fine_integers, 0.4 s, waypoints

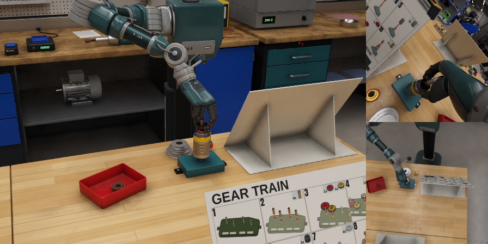R 540 -78 1019, 1 0 -100, 85 53 1, 29, tips 14 23 124, 23 67 125, 7 68 125, -10 43 56, -22 42 51. Base. Camera 1736 -421 1583, -89 21 -41, 22 97 1
54012,-7770,101867,15187,27411,34,2892,1376,2324,12439,2342,6667,12540,692,6766,12529,-980,4312,5609,-2166,4151,5064,0,0,0

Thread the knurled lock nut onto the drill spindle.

54106,-7864,101835,24408,19737,72,1377,1601,4042,12057,2255,5864,12325,668,6000,12295,-997,4297,5600,-2092,4075,5106,-3,2,-1
